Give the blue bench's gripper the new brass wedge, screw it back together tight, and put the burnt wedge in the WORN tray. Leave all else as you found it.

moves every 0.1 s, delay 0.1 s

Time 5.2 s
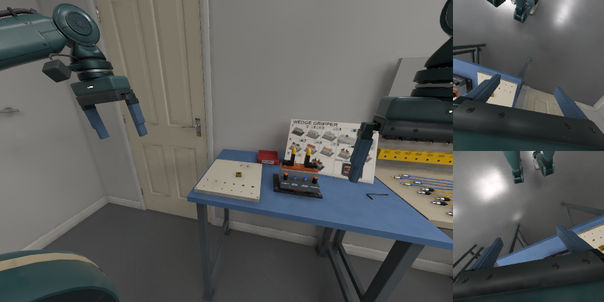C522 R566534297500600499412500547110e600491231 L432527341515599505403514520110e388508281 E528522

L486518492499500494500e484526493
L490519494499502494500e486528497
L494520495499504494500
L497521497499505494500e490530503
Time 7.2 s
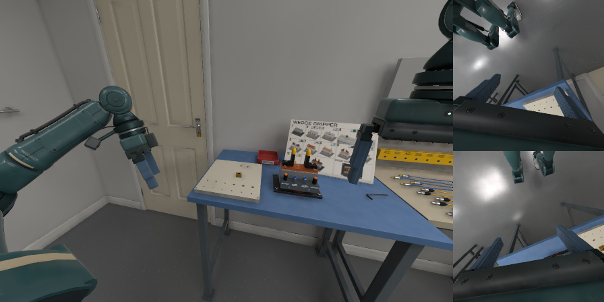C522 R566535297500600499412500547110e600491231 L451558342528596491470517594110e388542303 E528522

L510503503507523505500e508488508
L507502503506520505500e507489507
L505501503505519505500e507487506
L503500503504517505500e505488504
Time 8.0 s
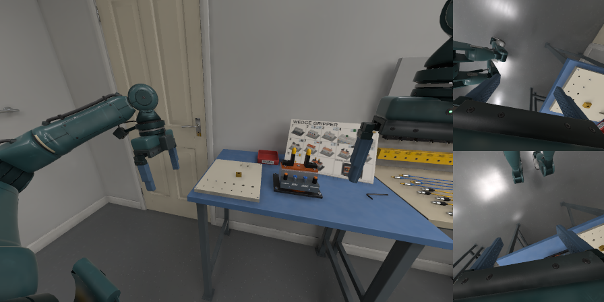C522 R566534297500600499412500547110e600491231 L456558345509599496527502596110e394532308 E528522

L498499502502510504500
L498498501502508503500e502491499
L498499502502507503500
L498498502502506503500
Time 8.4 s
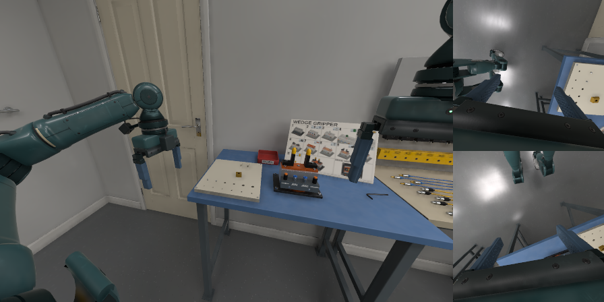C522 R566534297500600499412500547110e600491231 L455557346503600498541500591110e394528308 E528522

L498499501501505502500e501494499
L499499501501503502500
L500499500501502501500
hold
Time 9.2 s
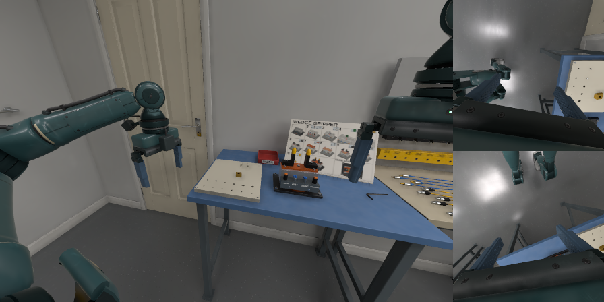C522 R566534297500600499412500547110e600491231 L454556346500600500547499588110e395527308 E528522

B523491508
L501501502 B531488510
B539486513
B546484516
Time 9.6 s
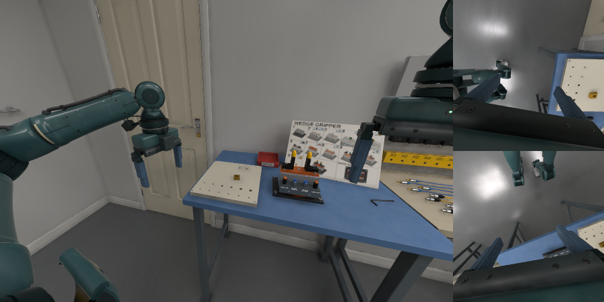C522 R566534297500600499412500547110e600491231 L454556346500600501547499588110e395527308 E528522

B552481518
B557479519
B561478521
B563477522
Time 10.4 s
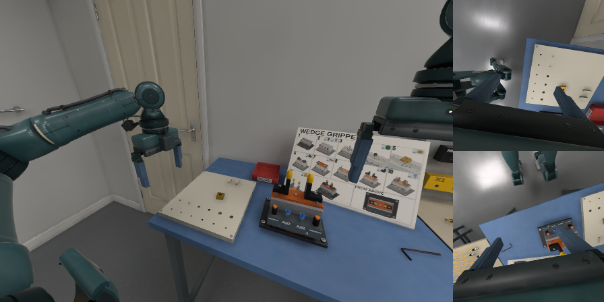C522 R566534297500600499412500547110e600491231 L454557346500600500547500588110e394527307 E528522

B556480519
B551481517
B546483516
B539486514
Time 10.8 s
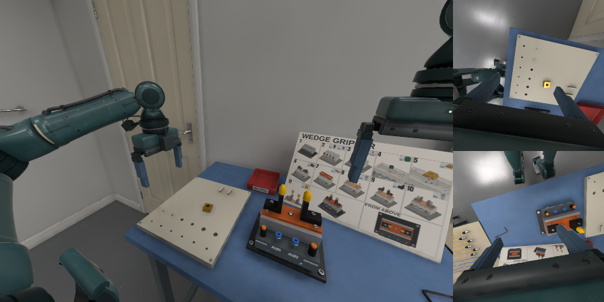C522 R566534297500600499412500547110e600491231 L454557346500600500547500588110e395527307 E528522

B531489511
B522492507
B513495504
hold
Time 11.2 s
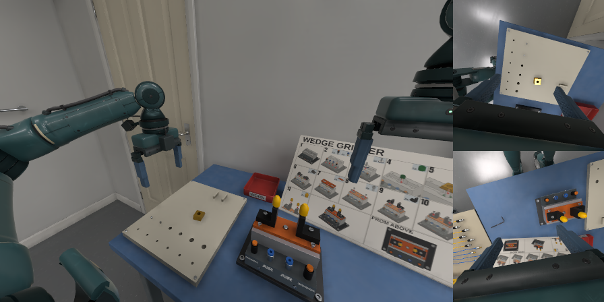C522 R566534297500600499412500547110e600491231 L454557346500600500547500588110e394527307 E528522

hold
hold
hold
hold
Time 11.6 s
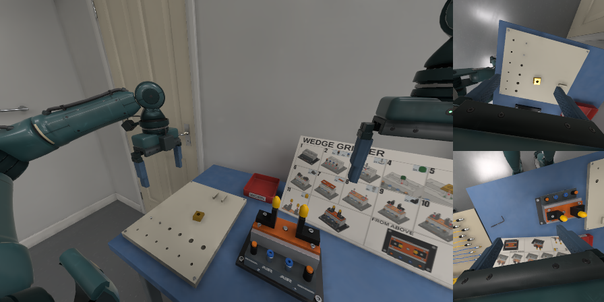C522 R566534297500600499412500547110e600491231 L454557346500600500547500588110e395527307 E528522

hold
hold
E489508
E464527
E433551
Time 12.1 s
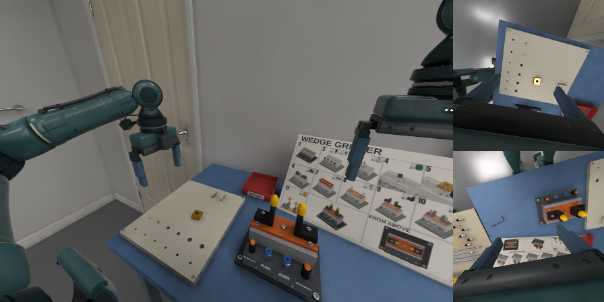C524 R563533300500600499410500543110e599490236 L449556344500600500543500590110e391526303 E525524

E410569
E407572
E426557
hold
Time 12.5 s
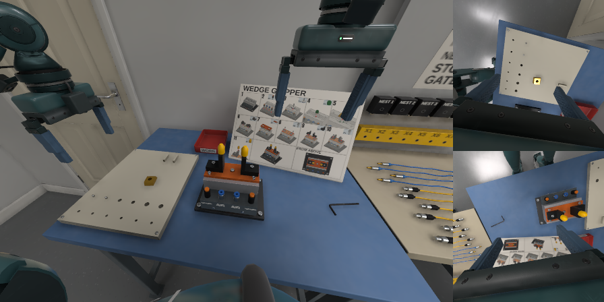C540 R532527321500600499400500507110e589484274 L410549320500600500507500600110e371520261 E504540

hold
hold
hold
hold
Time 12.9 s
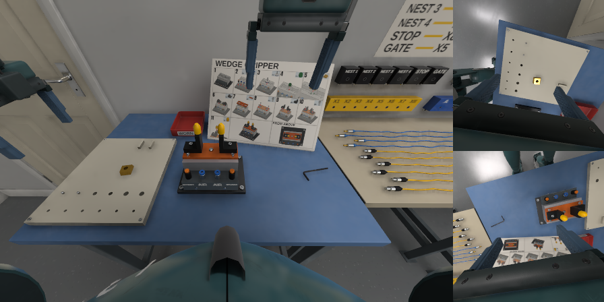C543 R526526323500600499400500500110e586483280 L404548315500600500500500600110e369518252 E500543

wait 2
R508502501500508500460
R519505503500517500460
R532515505500529500460
R541526506500538500460e527506486
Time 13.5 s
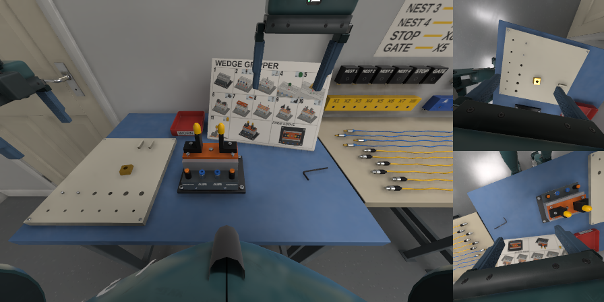C543 R531528324500600499402500518094e592484278 L404548315500600500500500600110e369518252 E500543

R544535507500541500460e529508484
R543539507501540500460e530517490
R540543507500537500460e531525495
R537545506500534500462e530531499
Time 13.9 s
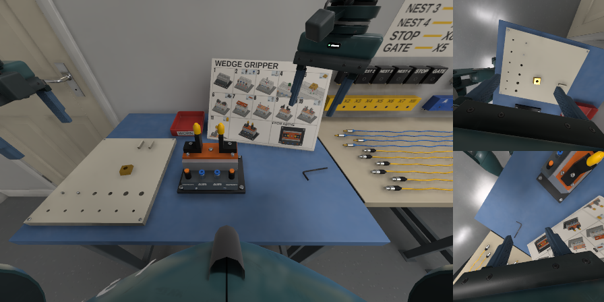C543 R550543327500600500429500571058e605491274 L404548315500600500500500600110e369519252 E500543

R532548505500530500500e529536501
R528551505500527500500e524533501
R524553504500522500500e520534502
R519554503501517500500e515531502
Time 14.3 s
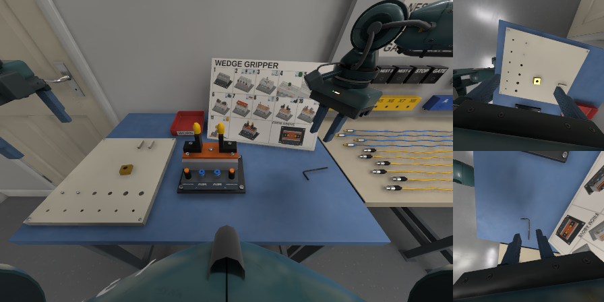C543 R563565329500600499466500594024e615506274 L404548315500600500500500600110e369518252 E500543

R513552502501512500500e510528504
R507545501500507499500e507525506
R503533501500503500500
R501522501
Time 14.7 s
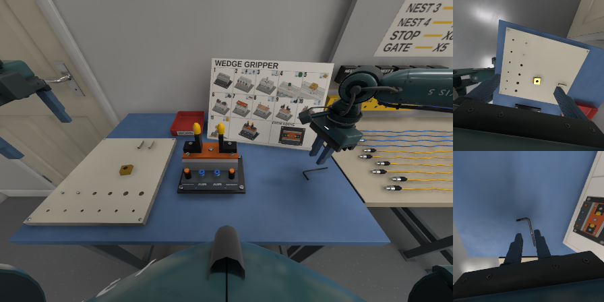C543 R568586329500600499481501598024e619517276 L404548315500600500500500600110e369519252 E500543

R500511500
hold
hold
hold
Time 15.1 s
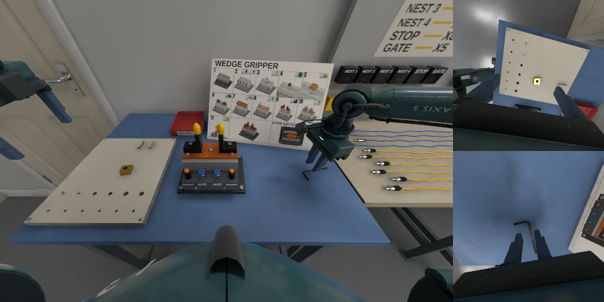C543 R568591329500600500481500598024e619518276 L404549314500600500500500600110e369519252 E500543

R501506502
R501512503
R500515502500500499500
R500513502
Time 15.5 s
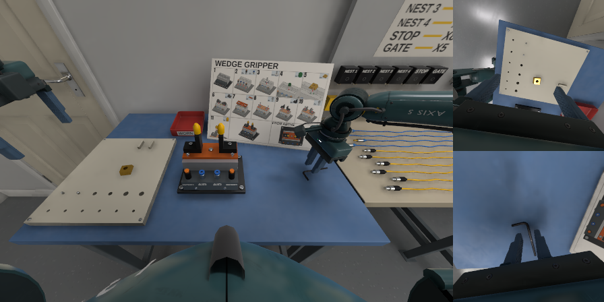C543 R569595330500600500481500598024e618519278 L404549314500600500500500600110e369519252 E500543

R500511501
R500509501
R500505500
hold
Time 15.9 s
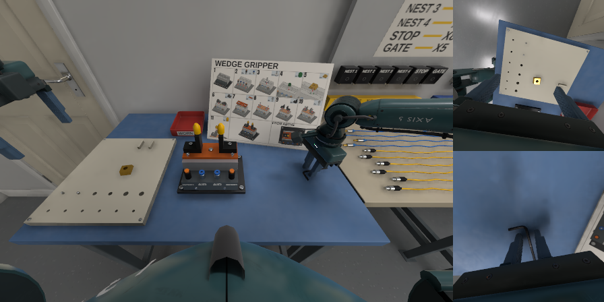C543 R569598330501600500481500598024e618520279 L404549315500600500500500600110e369519252 E500543

R500502500501500500476
hold
hold
hold
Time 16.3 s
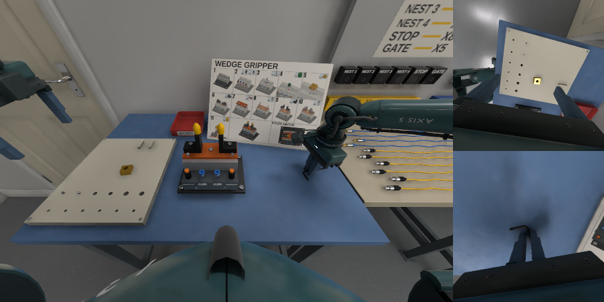C543 R569598330501600500481500598006e618520279 L404548315500600500500500600110e369519253 E500543

hold
hold
R500498502
R500491502
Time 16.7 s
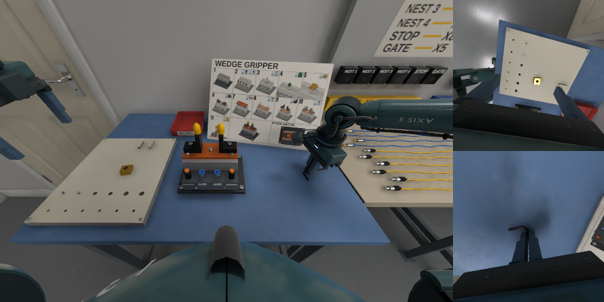C543 R569598330501600500481500598005e618520279 L404549315500600500500500600110e369519252 E500543

R500485501
R500483499
R500488499
R500494500
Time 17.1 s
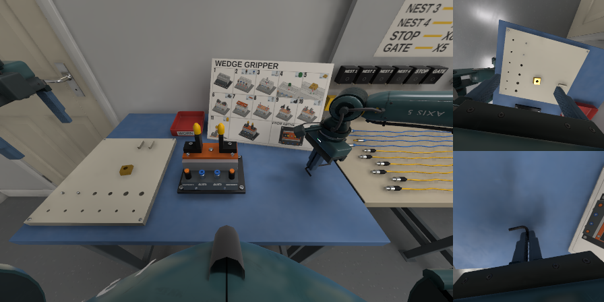C543 R569592330501600501481499598005e619519277 L404548315500600500500500600110e369519252 E500543

R500499500499500500500
hold
hold
R495489500500500501500
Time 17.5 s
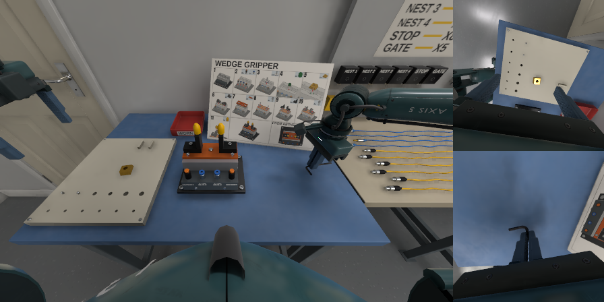C543 R569592330501600500481500598005e619519277 L404548314500600500500500600110e369518252 E500543

R488476499500500502500
R476462497500501505500
R465453495500503509500
R457450494500504514500
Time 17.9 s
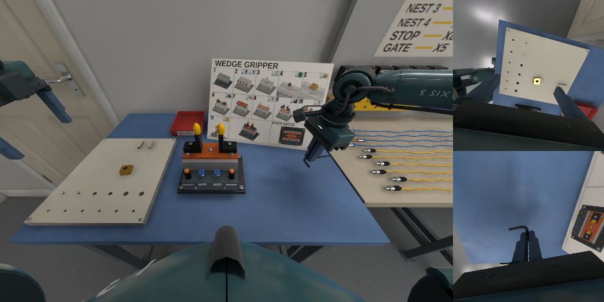C543 R559577329493600501484498599005e617514277 L404549314500600500500500600110e369518252 E500543

R451452493499504519500
R446456493498505524500e496493501
R443460493497506527500e497495501
R442465493497507528500
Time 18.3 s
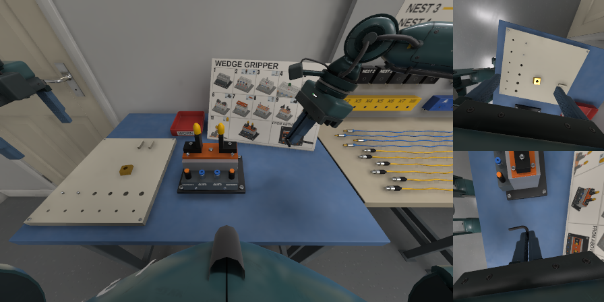C543 R536557326461592500493497600005e615510278 L404548314500600500500500600110e369518252 E500543

R446472494497506527500
R460484496497505521500
R475495498498503514500
R488500499499501508500
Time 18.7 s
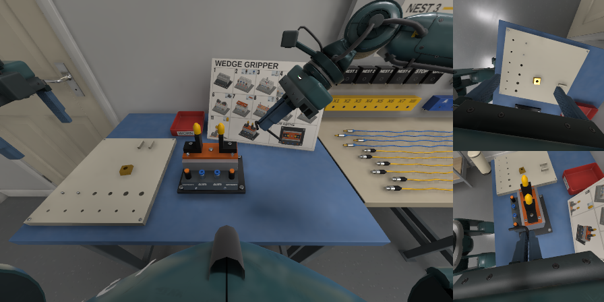C543 R518549324435576501501500600005e614513280 L404548315500600500500500600110e369518252 E500543

hold
hold
R494498502500500504500
R487496504499499510500
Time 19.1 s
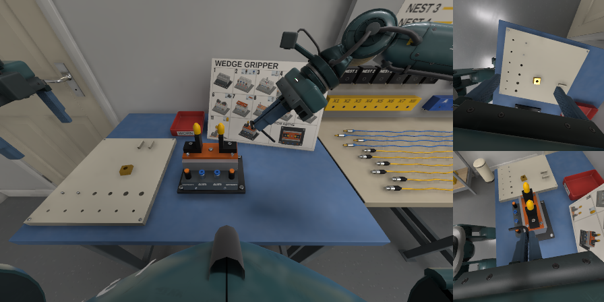C543 R516549325431573501501500600005e615515281 L404548315500600500500500600110e369518252 E500543

R482493505498497518500
R480491505498496525500
R481491504498496529500e506535504
R483491504499497530500e504539504
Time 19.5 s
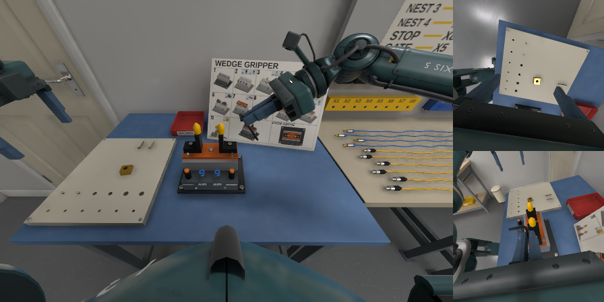C543 R508545326411546495495502600005e616526283 L404548314500600500500500600110e369518252 E500543

R485491504499498529500e502541504
R488492504499498527500e496541506
R491495503499498522500
R494498503499499516500
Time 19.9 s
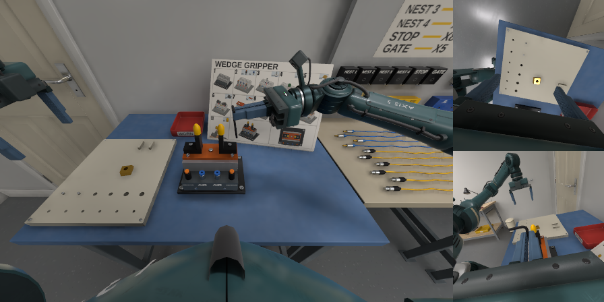C543 R502543328401509492492501600005e615543285 L404549314500600500500500600110e369519252 E500543

R497502501500500509500
R499506499
R499505499
hold
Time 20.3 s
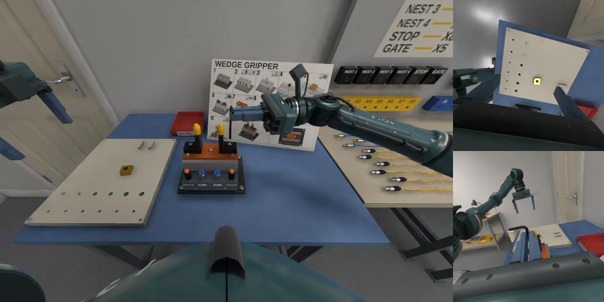C543 R502544328400501492492500600005e614548286 L404549314500600500500500600110e369519252 E500543

R500501500
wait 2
R500503500
R500505500
R500507500500501501500
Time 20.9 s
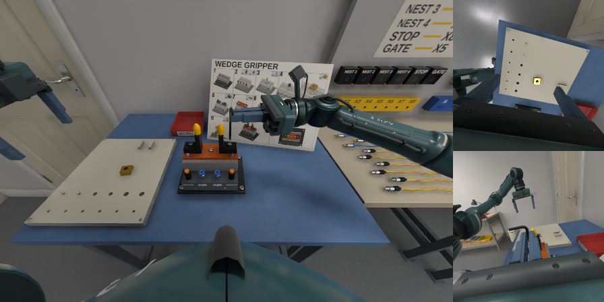C543 R502545328400501492492500600005e614549285 L404549315500600500500500600110e369519252 E500543

R500507500
R500505500500500500500
R500504501
R500503501
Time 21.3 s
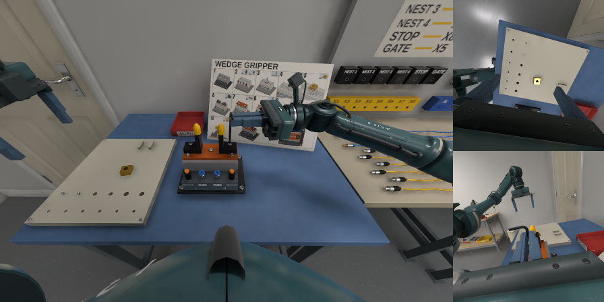C543 R502547328400500492492500600005e614551285 L404549314500600500500500600110e369519252 E500543

R500503500
hold
hold
R500501500
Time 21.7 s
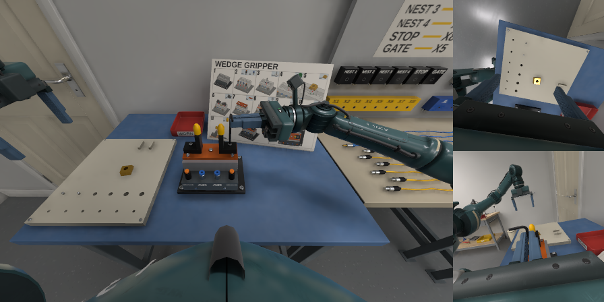C543 R502548328400500492492500600005e614551285 L404549315500600500500500600110e369519252 E500543

hold
R500501501
hold
R500501500500501500500
R500501499500502500500
R500501499500503500500
R500501500500503499500
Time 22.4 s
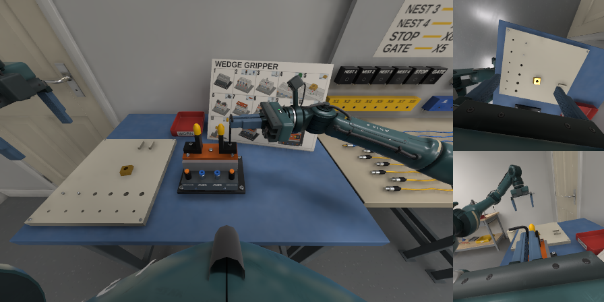C543 R502549328400500494494500600005e615551284 L404549314500600500500500600110e369519252 E500543

R500501500500505499500
R500501500500508500500
R501500500500511500500
R500500501500512500500
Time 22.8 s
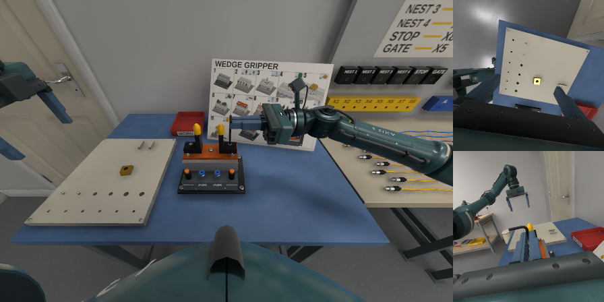C543 R502549328400500504504500600005e618551281 L404549314500600500500500600110e369519252 E500543

R500500501500511500500
R500501500500509500500
R500502500500502500500
R500502500500495500500
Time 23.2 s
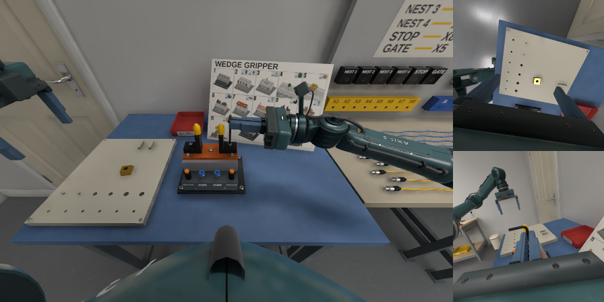C543 R502549328402500519519500598005e619551279 L404549315500600500500500600110e369519252 E500543

hold
R500502500500498500500
hold
hold
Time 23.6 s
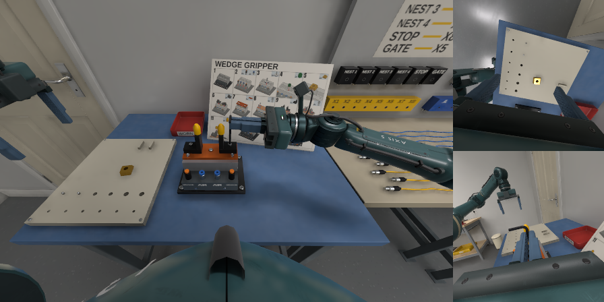C543 R502549328401500514514500599005e619551279 L404549315500600500500500600110e369519252 E500543

R500502500499499499522
hold
R500500501500500500500
hold
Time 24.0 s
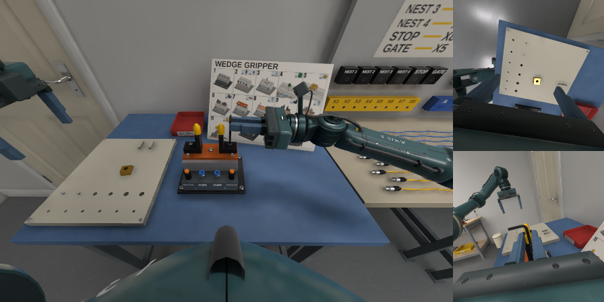C543 R502550328401500513513500599023e619551279 L404549314500600500500500600110e369519252 E500543

R501500500
R507500499
R513499498
R513496498
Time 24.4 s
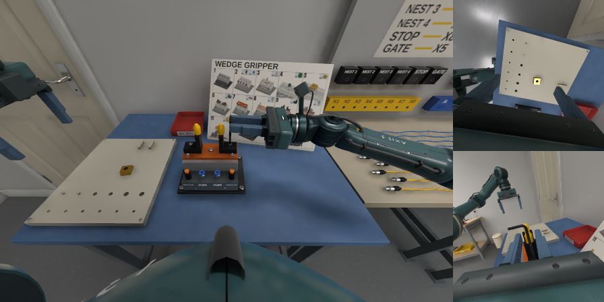C543 R504550328401500514514500599027e620551277 L404549314500600500500500600110e369519252 E500543

R509492498502500498497
R502485498507499491500
R497479498512498484500e500457507
R495481499516497479500e496449508
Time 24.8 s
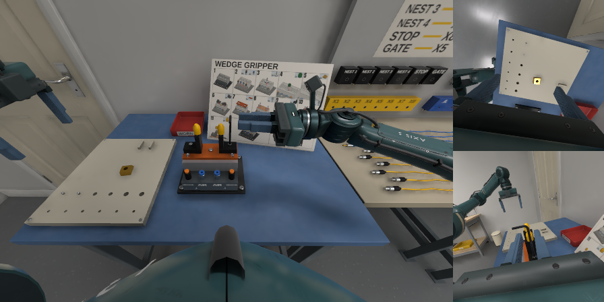C543 R506545327401508513512492599024e621541277 L404549314500600500500500600110e369519252 E500543

R495488499519496476500e492450507
R496492499520494474500
R496494499519492474500
R496496498518490474500
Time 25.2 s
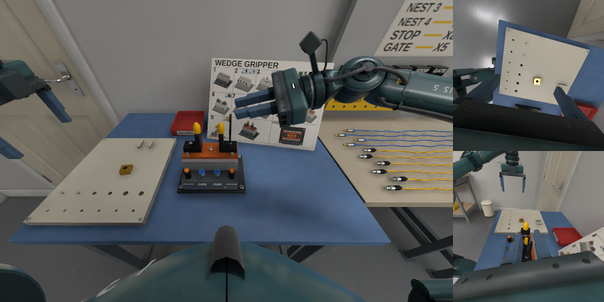C543 R505539327409539512496463593024e617520281 L404548314500600500500500600110e369518252 E500543

R496498498517488474500
R497499498516485474500
R497500498516483474500
R497500498514482474500e469470512
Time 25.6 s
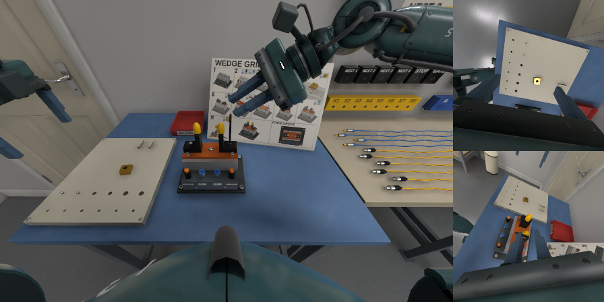C543 R503538326428569509461449577024e606508286 L404548315500600500500500600110e369518252 E500543

R498500498512480474500
R498500498510478474500
R498501498509477473500
R499501497507476473500
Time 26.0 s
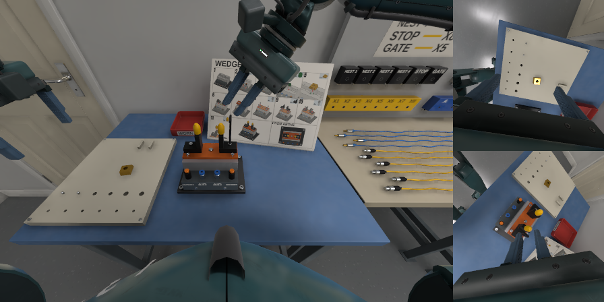C543 R502538326458591505422461549024e590497292 L404549314500600500500500600110e369519252 E500543

R499501497504475474500e457483508
R499502498501478478500
R499502498500482482500
R500504499500488488500
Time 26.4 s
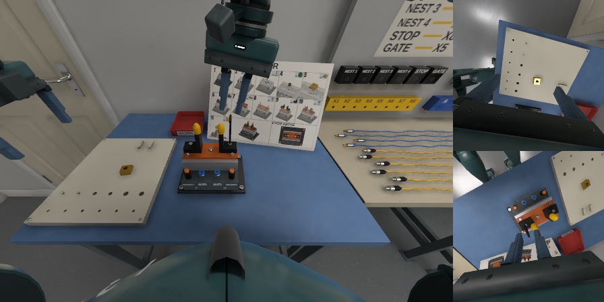C543 R502539324492600501402492516024e574492295 L404549314500600500500500600110e369519252 E500543

R500505500500493494500
hold
R500501500500500499500
hold
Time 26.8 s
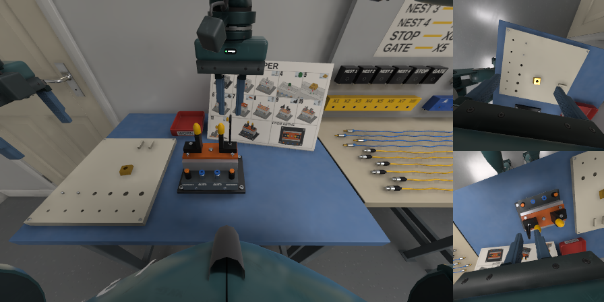C543 R502540324500600500400500507024e571492296 L404548314500600500500500600110e369519252 E500543

R500500500500500500500
hold
R501503504
R501506508501500501500
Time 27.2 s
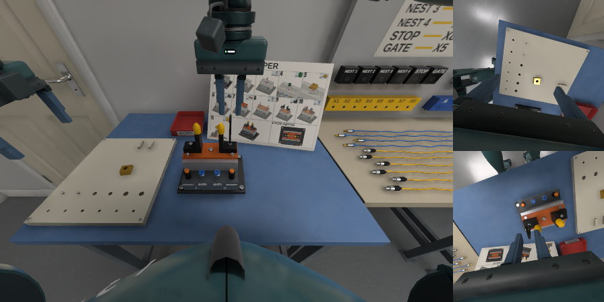C543 R502540325501600500400501507024e571492296 L404548315500600500500500600110e369519252 E500543

R501510506
R501512502
R500512500
R500511500
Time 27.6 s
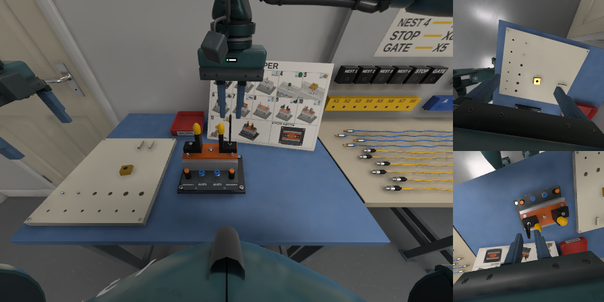C543 R502545327500600501400500507024e572495297 L404548315500600500500500600110e369519252 E500543

R500507500
hold
hold
R500500500500500500476
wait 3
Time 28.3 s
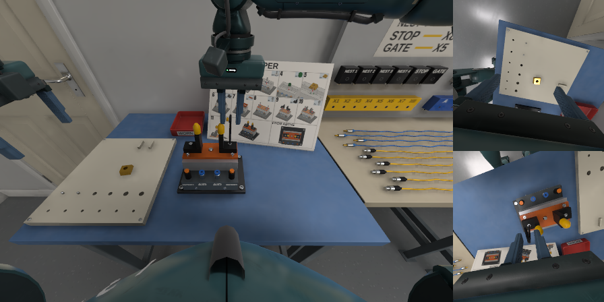C543 R502547327500600501400500507024e572495298 L404549314500600500500500600110e369519252 E500543

hold
hold
hold
hold
hold
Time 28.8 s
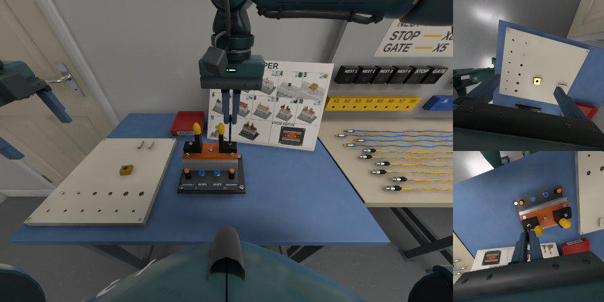C543 R502547327500600501400500507005e572495298 L404549314500600500500500600110e369519252 E500543

hold
hold
R499500501499500500500
hold
hold
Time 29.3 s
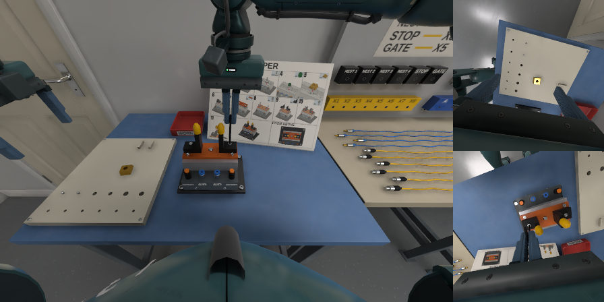C543 R502547327500600500400500507004e571495298 L404548314500600500500500600110e369519252 E500543

hold
R500495500
R500490500500504500500e498493495
R498492500500524500500e496488492
R497497501500546500500e494487491
